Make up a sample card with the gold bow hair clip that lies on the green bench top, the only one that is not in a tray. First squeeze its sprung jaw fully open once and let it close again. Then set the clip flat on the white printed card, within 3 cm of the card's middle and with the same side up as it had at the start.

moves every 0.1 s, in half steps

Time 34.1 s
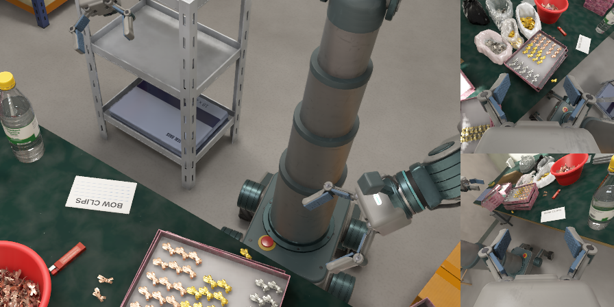C550 R449681469518539410407536497096e516649535 L545680362420558483474492596096e634670433

R503498499500500500460 L503498499500500500460
R504498493503500499460 L504498502497502501460
R505500485507502499460 L504498504492506498460
R512504466517504497460 L505500507484514496460
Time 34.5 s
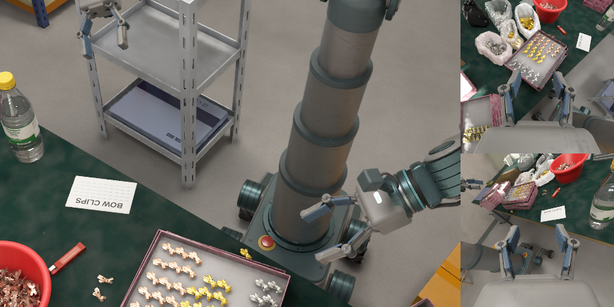C550 R449682467517542411407537500057e516649535 L545681363420558483477497597050e635670433

R520508445528506494469 L510502512475522497460
R529510427536508491500 L513502515466528497479
R540512415540510491500e489506495 L516502517460532496500
R551512411539512493500e488516483 L515504519456534494500
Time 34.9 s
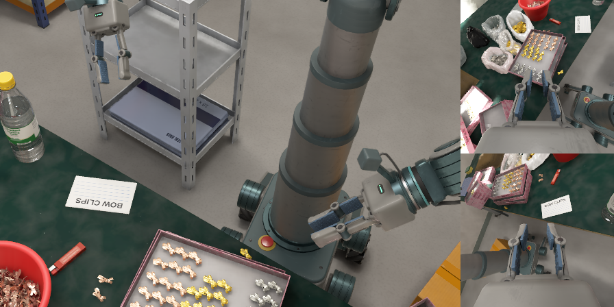C550 R457685450515564425410541517036e515649535 L548681366419557485499524597019e644667431

R560510409537512494500e490526471 L516504521456536494500
R568508411533512496500e493536456 L517504524455536496500
R571508415532512498500e498544441 L517504524455536496500
R577508417530512497500e504548428 L518504527455536496500
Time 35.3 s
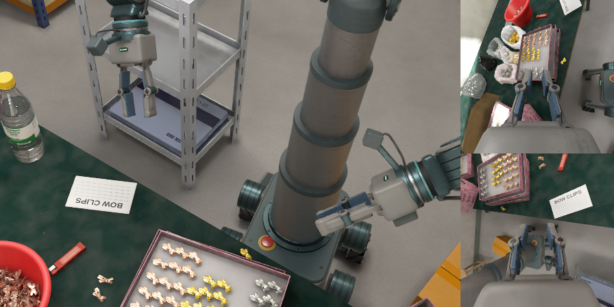C550 R472688431511581442414537535036e514656526 L551683371418556487525555580019e655663429

R580508419526510497500e512546417 L521502526457534497500
R582510420525510499500 L520504528457534497500
R584510421525510499500 L521504530454534498500
R578508427521510499500e468526433 L520504528459532497500
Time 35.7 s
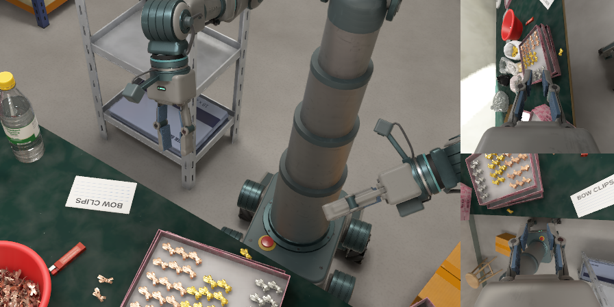C550 R490691413508590457418530548036e518666506 L555684377417555490544576549019e666656426

R570506439516508499500e374510467 L517502524465528498500
R562510451516506499500e326498463 L513502524467524499500
R564516451519508498500e341492419 L510502525468524497500
R573520442521510497500e395496379 L511502523468524497500
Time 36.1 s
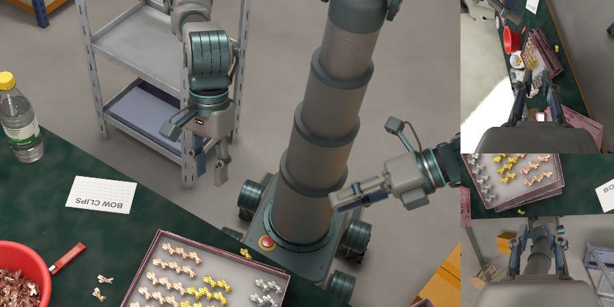C550 R503693402505594468420523556036e489667493 L558685382416554492551583523019e673650424

R581524435525510499500e452500358 L511500519473520500500
R586528433527512500500e486494352 L509500513484514501500
R574534445529514501500e501488371 L507498508491506500500
R553544461529514501500e509486395
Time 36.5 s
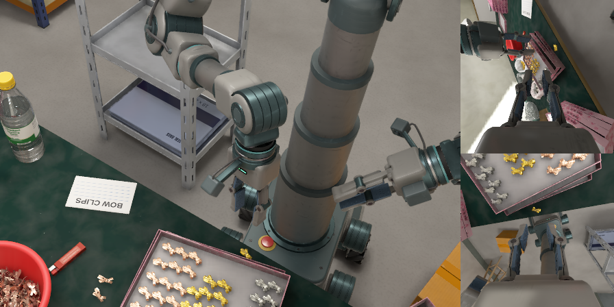C550 R522701387500599490427507568036e484666463 L560686384416553493553585505019e677646422

R529540481524512501500e508488430
R511530496516508499500e502490465
R500516504508504497500e498494486
hold
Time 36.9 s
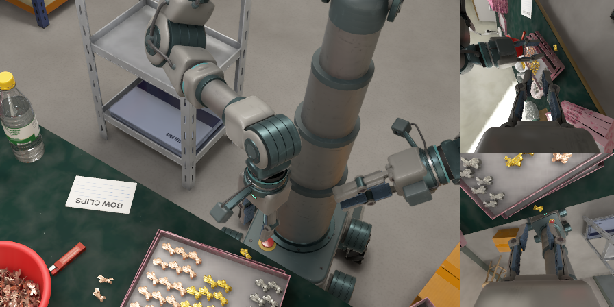C550 R525707385500600500431499572036e485664453 L560686384416553493553585505019e677646422

hold
R499498502
R499498502500500500500
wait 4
R499496502 L498496504
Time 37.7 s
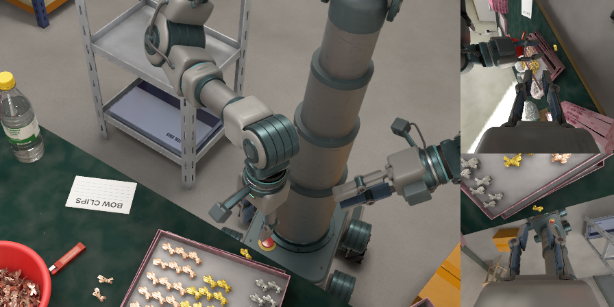C550 R524707385500600500431500572036e485664453 L560685384416553493553585505019e677646422

hold
L498496504
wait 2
R496506503
R493516501e486494497
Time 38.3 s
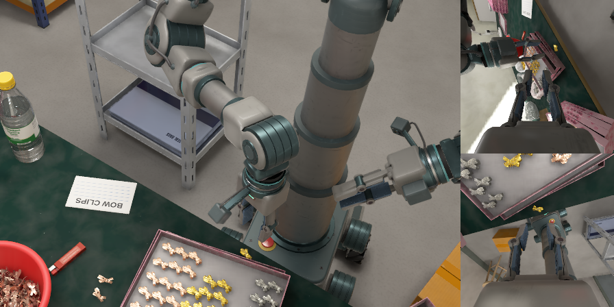C550 R524709385500600500431500572036e485664453 L560685384416553493553585505019e677646422

R493536501e473488491
R495552502e469484487
R496560503e471484486
R496556503e477484484
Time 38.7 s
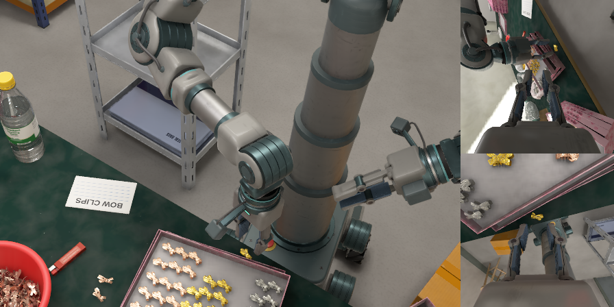C550 R523721385500600501431499572036e479661450 L560685384416553493553585505019e677646422

R496540503e485488486
R499522502498502499500e491492491
R499510502e496496496
hold
